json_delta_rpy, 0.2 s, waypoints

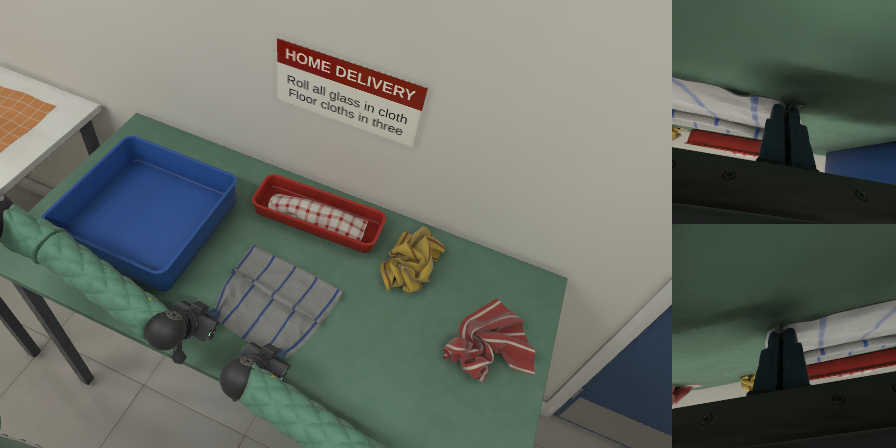R 631 -156 867, 71 -3 -70, 5 100 0, 2. L 640 49 867, 71 -4 -70, 4 100 -1, 2. Camera 115 -472 2140, 58 24 -78, 47 -88 8

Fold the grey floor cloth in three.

{"right": {"position": {"x": 4.1, "y": -0.4, "z": 10.3}, "rotation": {"roll": 0.1, "pitch": 4.2, "yaw": 0.3}, "grip": 0.03}, "left": {"position": {"x": 3.8, "y": -0.2, "z": 10.2}, "rotation": {"roll": 0.1, "pitch": 4.2, "yaw": 0.0}}}
